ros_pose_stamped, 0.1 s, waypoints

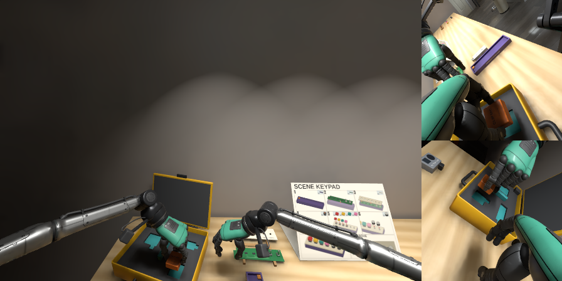R 450 -183 907, 3 1 -100, 51 86 2, 44, tips 15 17 124, 24 76 125, 7 76 125, -10 41 66, -21 40 59. L 471 -4 917, -1 1 -100, 46 89 1, 27, tips 15 -16 124, 15 -70 125, 6 -45 63, -10 -43 56, -22 -42 51. Base. Camera 117 -25 1423, 93 -25 -28, -25 -97 1
right_pose: {position: {x: 0.4502, y: -0.1832, z: 0.9069}, orientation: {x: 0.265, y: 0.964, z: 0.008, w: 0.012}}
right_gripper: {position: 0.0441}
right_thumb: {thumb_x: 0.0148, thumb_y: 0.0173, thumb_z: 0.1244}
right_index: {index_x: 0.0239, index_y: 0.0764, index_z: 0.1255}
right_middle: {middle_x: 0.0065, middle_y: 0.0764, middle_z: 0.1249}
right_ring: {ring_x: -0.0102, ring_y: 0.0405, ring_z: 0.0659}
right_little: {little_x: -0.0213, little_y: 0.0396, little_z: 0.0591}
left_pose: {position: {x: 0.4712, y: -0.0043, z: 0.9168}, orientation: {x: -0.238, y: -0.971, z: -0.004, w: 0.006}}
left_gripper: {position: 0.0266}
left_thumb: {thumb_x: 0.0150, thumb_y: -0.0159, thumb_z: 0.1244}
left_index: {index_x: 0.0146, index_y: -0.0697, index_z: 0.1253}
left_middle: {middle_x: 0.0062, middle_y: -0.0454, middle_z: 0.0629}
left_ring: {ring_x: -0.0101, ring_y: -0.0429, ring_z: 0.0559}
left_little: {little_x: -0.0219, little_y: -0.0418, little_z: 0.0512}
base: {forward: 0.0000, left: 0.0000, turn_left: 0.000}

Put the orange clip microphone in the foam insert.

right_pose: {position: {x: 0.4469, y: -0.1891, z: 0.9064}, orientation: {x: 0.265, y: 0.964, z: 0.006, w: 0.009}}
right_gripper: {position: 0.0442}
right_thumb: {thumb_x: 0.0149, thumb_y: 0.0170, thumb_z: 0.1243}
right_middle: {middle_x: 0.0065, middle_y: 0.0760, middle_z: 0.1248}
right_ring: {ring_x: -0.0103, ring_y: 0.0403, ring_z: 0.0652}
right_little: {little_x: -0.0210, little_y: 0.0396, little_z: 0.0591}
left_pose: {position: {x: 0.4742, y: -0.0073, z: 0.9141}, orientation: {x: -0.246, y: -0.969, z: -0.003, w: 0.001}}
left_gripper: {position: 0.0117}
left_thumb: {thumb_x: 0.0160, thumb_y: -0.0298, thumb_z: 0.1224}
left_index: {index_x: 0.0170, index_y: -0.0559, index_z: 0.1222}
left_middle: {middle_x: 0.0063, middle_y: -0.0445, middle_z: 0.0628}
left_ring: {ring_x: -0.0102, ring_y: -0.0432, ring_z: 0.0556}
left_little: {little_x: -0.0215, little_y: -0.0418, little_z: 0.0512}
base: {forward: -0.0001, left: -0.0001, turn_left: -0.001}
